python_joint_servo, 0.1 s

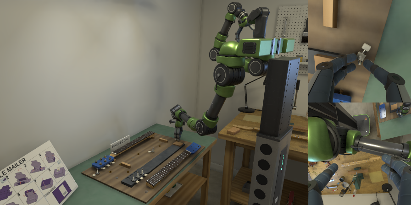R joints 14 93 114 9 104 -9, 222 -275 1647, -17 4 -98, 99 0 -17, 90, tips 0 -54 146, 12 53 147, -12 53 147. L joints -21 18 79 30 -76 123, 562 -10 909, -2 7 -100, 24 -97 -7, 14, tips 0 16 145, 12 -15 147, -12 -15 147. Torso joints 736. Base. Camera -482 1393 1672, 66 -70 -27, -73 -68 1
right.servo_j([0.248, 1.616, 1.996, 0.163, 1.811, -0.152])
right.gripper.move(0.090)
right.move_thumb(0.000, -0.054, 0.146)
right.move_index(0.012, 0.053, 0.147)
right.move_middle(-0.012, 0.053, 0.147)
left.servo_j([-0.362, 0.320, 1.371, 0.522, -1.331, 2.148])
left.gripper.move(0.014)
left.move_thumb(0.000, 0.016, 0.145)
left.move_index(0.012, -0.015, 0.147)
left.move_middle(-0.012, -0.015, 0.147)
torso.move(0.736)
base.move(0.000, 0.000, 0.000)

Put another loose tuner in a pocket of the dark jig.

left.servo_j([-0.362, 0.318, 1.356, 0.524, -1.313, 2.136])
left.move_middle(-0.012, -0.014, 0.147)
